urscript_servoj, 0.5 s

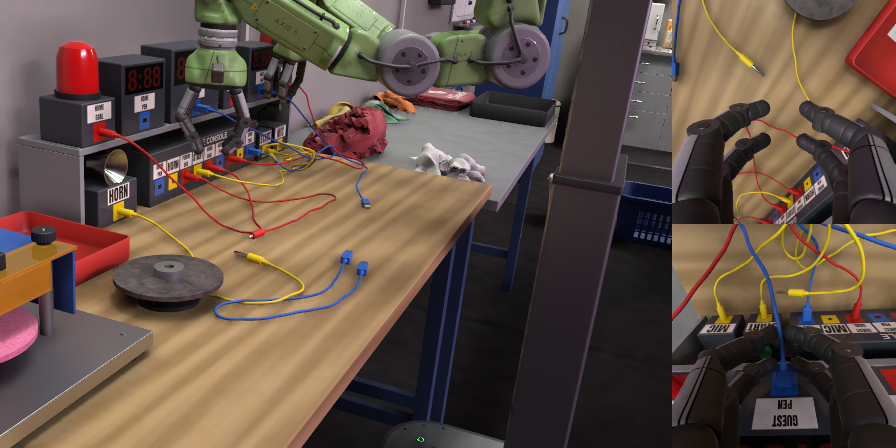R joints -4 0 62 56 130 132 46, 593 -166 168, 24 0 -97, 1 100 0, 3, tips 19 -12 146, 18 7 146, -18 14 147, -18 -15 147. L joints 30 -18 88 47 112 157 -67, 438 399 180, 0 0 -100, 87 50 0, 27, tips 19 22 147, 18 -21 146, -18 -21 146, -18 21 146. Torso joints 768. Base. Camera -148 1423 461, 32 -89 -32, -93 -37 9
servoj([-0.0714, 0.0033, 1.0836, 0.9804, 2.2773, 2.3023, 0.8033]) # right
rq_move(248) # right
set_thumb([0.019, -0.012, 0.146]) # right
set_index([0.018, 0.007, 0.146]) # right
set_middle([-0.018, 0.014, 0.147]) # right
set_ring([-0.018, -0.015, 0.147]) # right
servoj([0.5162, -0.3167, 1.5293, 0.8203, 1.9610, 2.7397, -1.1775]) # left
rq_move(200) # left
set_thumb([0.019, 0.022, 0.147]) # left
set_index([0.018, -0.021, 0.146]) # left
set_middle([-0.018, -0.021, 0.146]) # left
set_ring([-0.018, 0.021, 0.146]) # left
set_torso([0.768])
set_base([0.000, 0.000, 0.0000])

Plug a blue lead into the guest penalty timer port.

servoj([-0.0740, -0.0581, 1.1181, 1.0206, 2.2610, 2.3254, 0.7897]) # right
set_index([0.018, 0.008, 0.146]) # right
set_middle([-0.018, 0.012, 0.146]) # right
set_ring([-0.018, -0.011, 0.146]) # right
servoj([0.5157, -0.3151, 1.5280, 0.8194, 1.9610, 2.7395, -1.1768]) # left
set_thumb([0.019, 0.022, 0.146]) # left
set_index([0.018, -0.022, 0.147]) # left
set_base([0.000, 0.000, 0.0003])
